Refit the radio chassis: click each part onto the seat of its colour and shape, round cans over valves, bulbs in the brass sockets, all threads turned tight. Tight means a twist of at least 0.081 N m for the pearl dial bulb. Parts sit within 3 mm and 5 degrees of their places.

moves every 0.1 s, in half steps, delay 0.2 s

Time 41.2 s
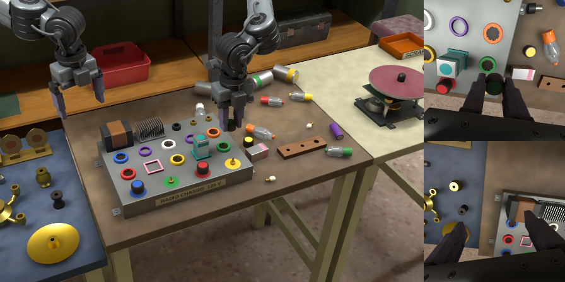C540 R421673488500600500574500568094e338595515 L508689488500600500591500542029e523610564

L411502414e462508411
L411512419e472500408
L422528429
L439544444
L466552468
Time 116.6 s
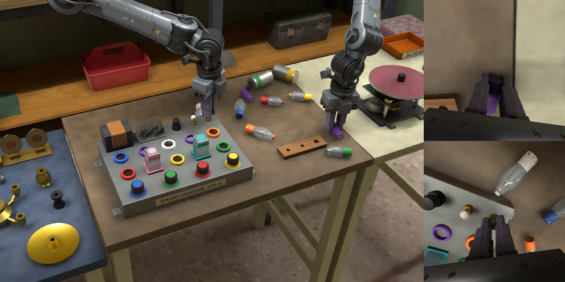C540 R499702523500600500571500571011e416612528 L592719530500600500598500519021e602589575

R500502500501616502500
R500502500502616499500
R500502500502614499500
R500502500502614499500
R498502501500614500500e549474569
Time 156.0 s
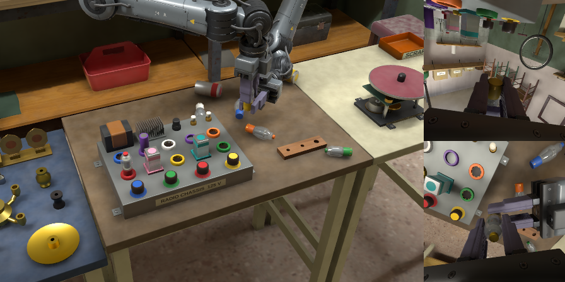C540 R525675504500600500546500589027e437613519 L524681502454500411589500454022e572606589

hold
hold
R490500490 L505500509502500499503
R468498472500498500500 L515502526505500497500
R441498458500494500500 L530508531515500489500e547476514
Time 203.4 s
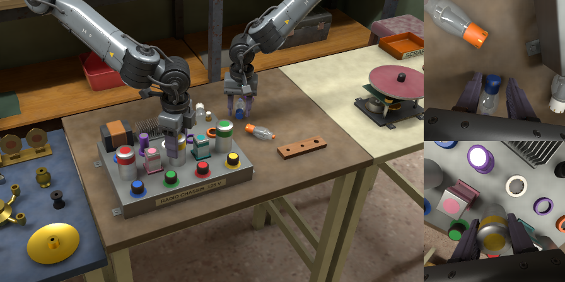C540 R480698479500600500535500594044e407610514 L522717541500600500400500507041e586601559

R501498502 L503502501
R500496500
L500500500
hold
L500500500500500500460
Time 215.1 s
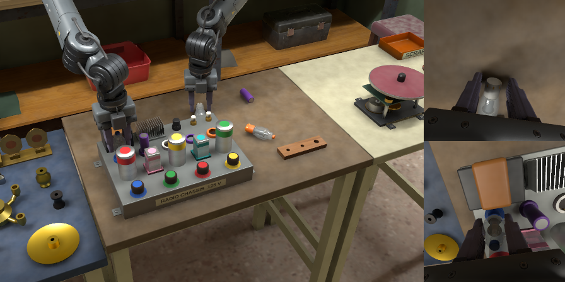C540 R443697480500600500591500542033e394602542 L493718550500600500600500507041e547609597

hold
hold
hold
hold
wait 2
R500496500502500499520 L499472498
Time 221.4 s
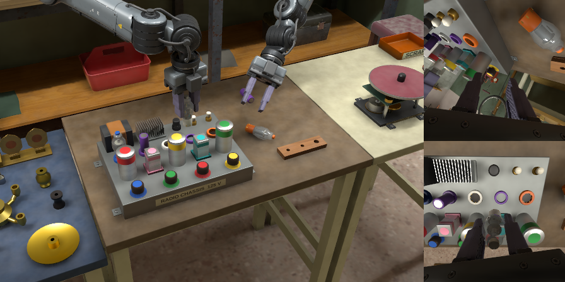C540 R480682494500600500584500554033e400607526 L528691516465565432591539490041e591592599

R481542499502512499500 L505524516551464505500
R493534500 L502524515550460503500
R498522501 L502524515550458499500e475524480
R500514500 L502522515548456495500e465530479
R502512499 L503522512544454493500
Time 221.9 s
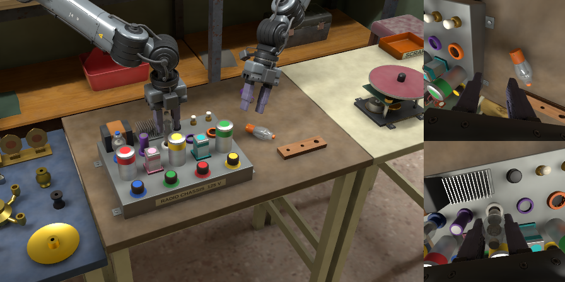C540 R472694494500600500591500542033e395605520 L529698520480590462583536542041e587596596

R500516500 L499524514541454490500
R500520500 L501522513535456489500
R500518500 L502520511527462491500
L501518506517470493500
R501510502499502498500 L502512503509480495500
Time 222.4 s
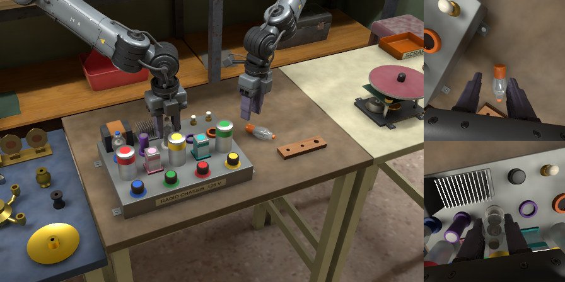C540 R473697494500600501590500543033e396606518 L529704524497600494557506582041e571605593

L502504503
hold
L502500499
hold
R501514502 L502508499
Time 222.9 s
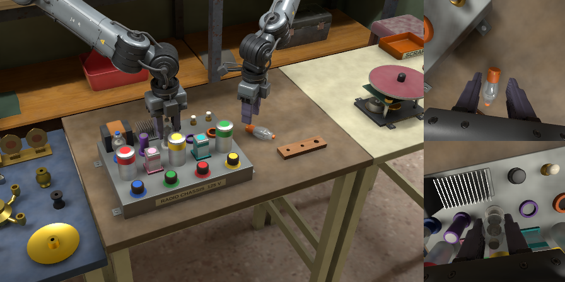C540 R473697494500600500591500542033e396606518 L529706525500600500547500588041e568607593

R501520502 L502522499
R499524503 L500534500
R499526503 L499542503
R499522503 L502538503e497506479
R499516503 L504530502e499506482
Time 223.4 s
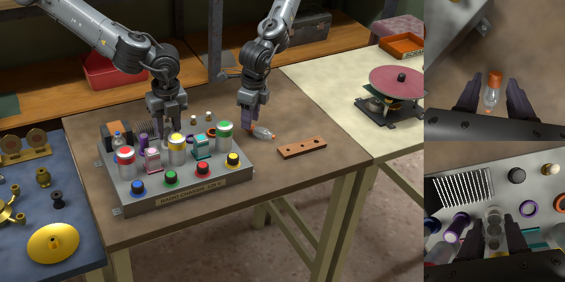C540 R473698493500600501591500542034e396606518 L529714524500600500547500588041e566608589

R499508503 L503518501e497504490
R499500503 Le498502497
R499496503
R499494503
hold
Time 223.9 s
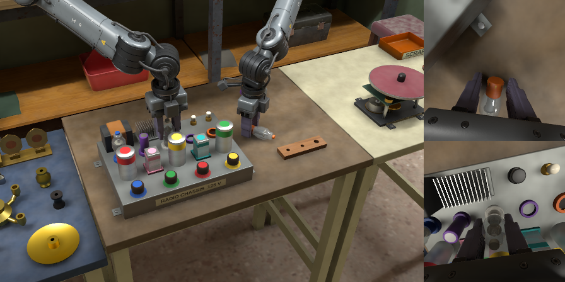C540 R473698493500600501591500542034e396606519 L529718524500600500547500588041e566609587

L498502501500500500460
R499494503499500498500
hold
hold
hold
L498500501
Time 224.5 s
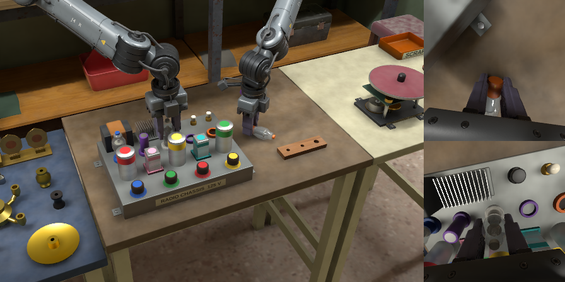C540 R473698493500600500591500542034e396606518 L529718524500600500547500588023e566609587

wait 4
L497502502
hold
L496502500
hold
hold
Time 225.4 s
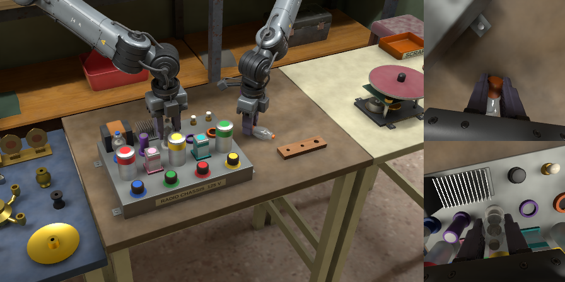C540 R473698493500600500591500542033e396606518 L529718524500600500547500588022e566609587

hold
R499494503499500498520 L498472501
L499444498499502503500
L500444496495514503500
L499456491489530504500
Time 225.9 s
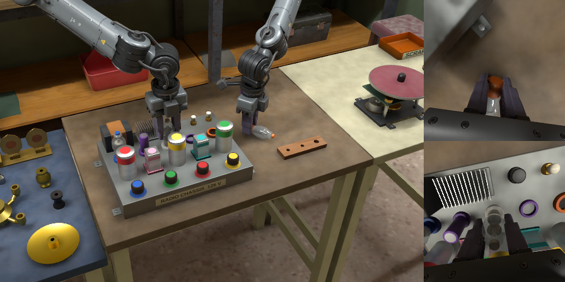C540 R473698493500600500591500542033e395606518 L529713524500600500547500588022e567608590

L498462485476540507500
R498500501500500500500 L496462481465546511500
L497466479458548511500
R500496500 L496468477456548507500
R500478500 L494470478454546504500
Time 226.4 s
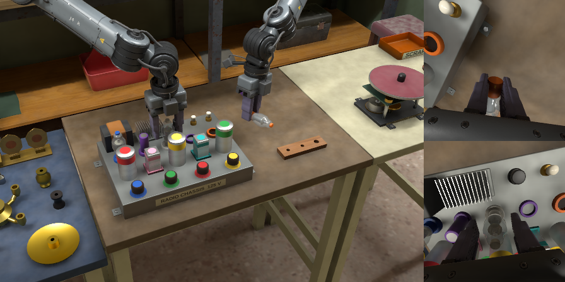C540 R473697494500600500591500542053e395605518 L528701520490597480573521565022e583600593

R500458500 L494472478451544503500
R504436500500498500500 L495474480449542500500
R509426504500496500500 L497476479447538496500
R525432511500486500500 L496476477445536493500e509492499
R544444516500476500500 L494474478444534491500e502500496
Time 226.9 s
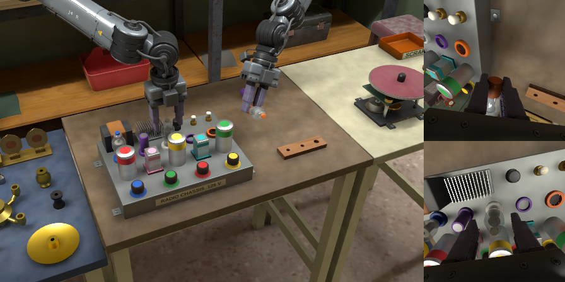C540 R473686494501600500590499543053e396605528 L527693514472579446590541513022e592594596

R565458520500468500500 L496474477440528488500e492508498
R578470527501464502500 L495476480440524488500
R584480530501464502500 L492476479439522487500
R586486529500464500500 L494476478437518488500
R584492525500464500500 L492478479441512490500
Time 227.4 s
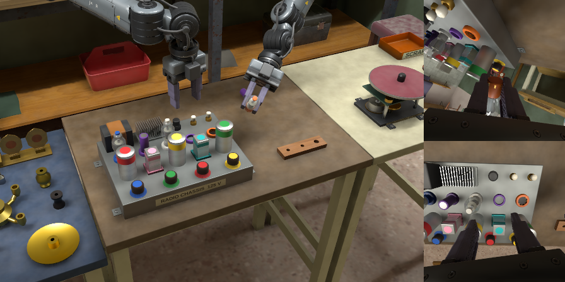C540 R489673500500600500575499566053e412610532 L526687508459545420591524467022e589596594

R584498525500466500500 L492480479448506493500
R579500521500470500500 L493484481458502503500
R571502515500476500500 L494490485471500510500
R563504505500484500500 L495494491485500506500
R555506496502492499500
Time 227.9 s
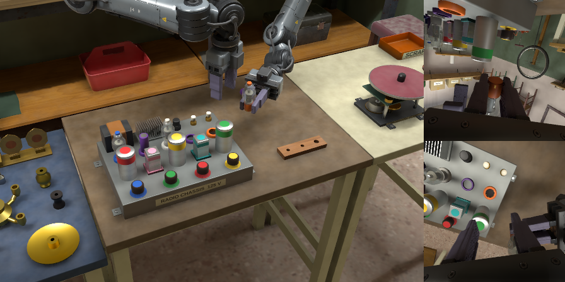C540 R512672507500600500551500586053e430613524 L524682503454505411589500454022e574605589

R546506487
R531506486499500498460
R516502491499500498460
R505500497500500500460
R500500500500500500460
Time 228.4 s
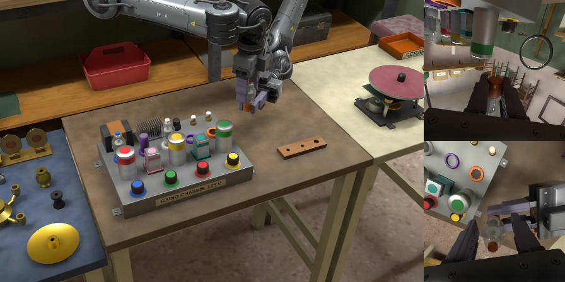C540 R525673505500600500546500589053e440613518 L524681502454500411589500454022e573606589

R501500502502500499465 L499500498
R501500502
hold
hold
hold
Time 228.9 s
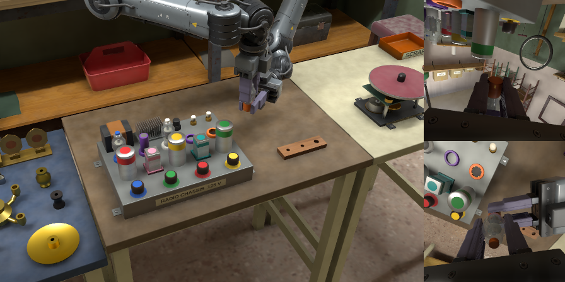C540 R525674504500600500546500589033e440613518 L524681502454501411589500454022e573606589

hold
hold
L499500498500500500519
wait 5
L503500510
L514500529503500498500
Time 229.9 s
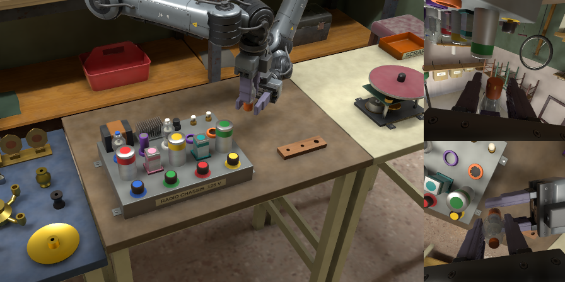C540 R525673505500600501546499589033e440613519 L524681502454501411589500454041e573606589

R491504496500498500500 L520506542511500491500
R474510487500496500500 L517512546519502477500
R449526488498492501500e460502486 L508518546522504462500
R427546505498490501500e436502473 L507522549518508448500
R423556519500488500500e427498461 L505522553514514441500
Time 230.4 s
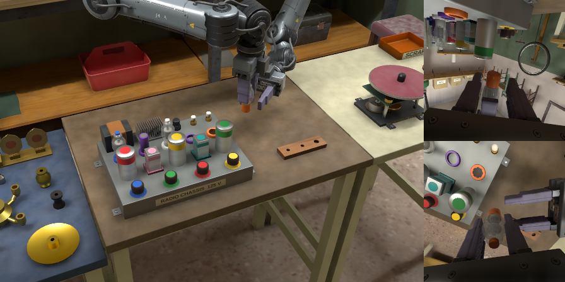C540 R521675503500600501544499590033e435613518 L527683511454516412588493453041e584599595

R431558521502490499500 L503522554513518439500
R452552516502492499500 L507524552513522442500
R471546510500494500500 L504524551514526444500e532476495
R489534504 L504522551512530445500e527480491
R496522500 L506522550513532446500
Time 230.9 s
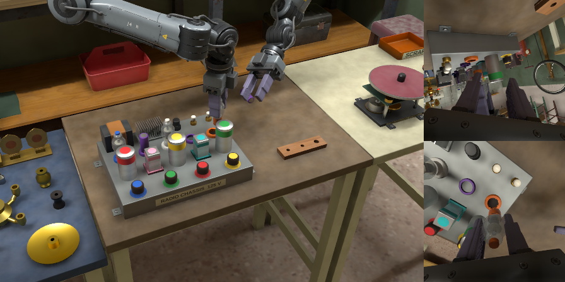C540 R503690507500600500535500594033e421612505 L528690526460552424564457437041e596590596

R498516501 L504524551514536448500
R500512500 L502524552515540450500
R502514499 L503522549516542452500
R500524500 L503520549516544456500
R501518502 L503522549518546459500
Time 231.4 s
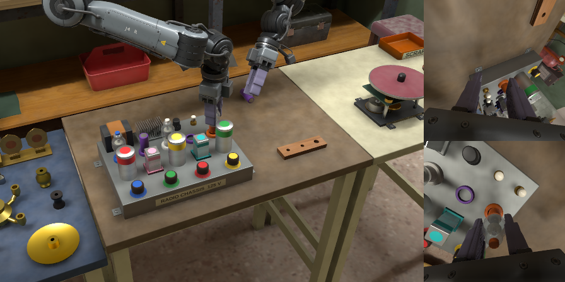C540 R503696507500600500535500594033e421611502 L529696540471578445512446417041e600587594

R501514502 L505522548519548461500
L504520546520550463500
L505520545522550466500e500510472
L504520544522552471500e499512466
L504520544524554474500
